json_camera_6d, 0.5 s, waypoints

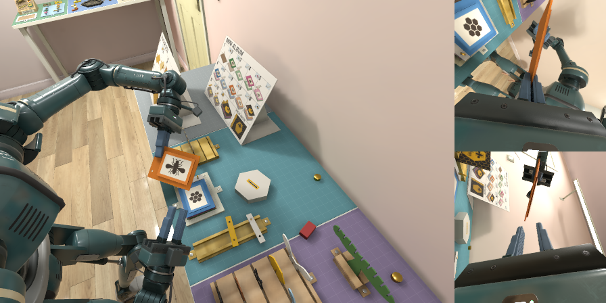R -124 152 608, 25 -94 23, -64 -34 -69, 26. L -185 6 676, -13 98 -18, -27 -21 -94, 2. Base. Camera 711, -7 -66 -75
{"right": {"position": [-0.124, 0.152, 0.608], "rotation": [-0.727, -0.031, 0.686, -0.638, -0.338, -0.692], "gripper": 0.026}, "left": {"position": [-0.185, 0.006, 0.676], "rotation": [0.955, 0.075, -0.286, -0.266, -0.209, -0.941], "gripper": 0.002}, "base": [0.000, 0.000, 0.000]}

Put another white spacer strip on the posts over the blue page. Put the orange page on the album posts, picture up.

{"right": {"position": [-0.125, 0.148, 0.619], "rotation": [-0.924, -0.236, 0.300, -0.259, -0.191, -0.947], "gripper": 0.026}, "left": {"position": [-0.175, 0.021, 0.662], "rotation": [0.956, 0.072, -0.286, -0.265, -0.209, -0.941], "gripper": 0.000}, "base": [0.000, 0.000, 0.000]}
